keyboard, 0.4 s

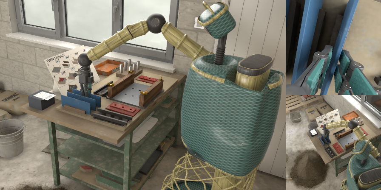R -322 826 1693, 0 100 0, 45 0 89, 17. Base. Camera 1654, 2 43 90, 100 -5 0

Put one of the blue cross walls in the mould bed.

> r10 x17
